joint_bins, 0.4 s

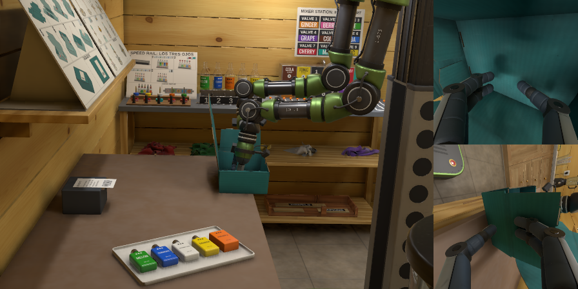R joints 14 -3 87 17 -88 -102, 428 -154 886, 3 84 -53, 2 53 85, 30, tips 0 -24 146, 12 23 146, -12 23 146. L joints -24 2 80 -15 -79 -64, 468 18 832, 14 -47 -87, 10 88 -46, 39, tips 0 28 145, 12 -28 147, -12 -28 147. Torso joints 771. Base. Camera 629 1788 1422, -5 -96 -27, -100 4 3

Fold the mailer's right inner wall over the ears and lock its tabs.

79 132 138 71 119 176 63 128 128 128 128 128 128 128 128 128 128 128 128 128 128 128 143 128 128 128 128 128 128 128 128 128 128 128 128 128
